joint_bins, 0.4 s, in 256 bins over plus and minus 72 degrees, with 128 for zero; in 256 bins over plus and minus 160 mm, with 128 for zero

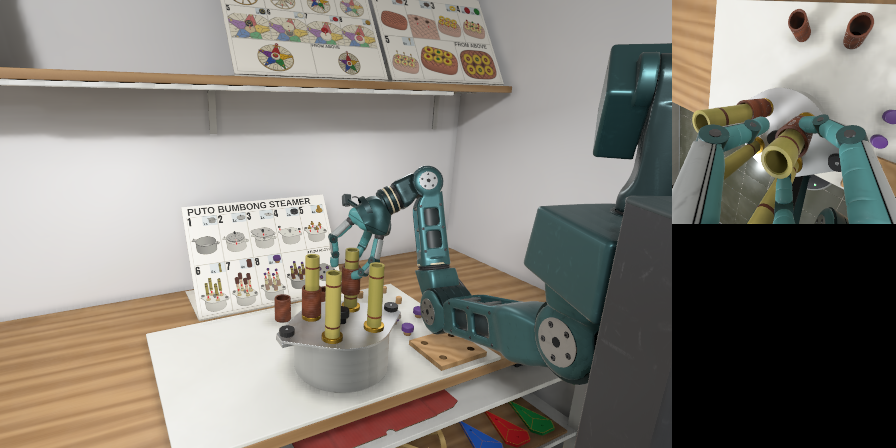R joints -16 64 95 74 -110 157, 490 283 210, -6 42 -91, 13 -90 -42, 42, tips 0 -29 153, 25 15 153, -25 15 153. Torso joints 466. Base. Camera -419 351 573, 96 -4 -28, -4 -100 2

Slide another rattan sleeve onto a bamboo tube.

128 121 131 127 129 124 47 128 128 128 127 127 127 129 128 128 128 128 128 128
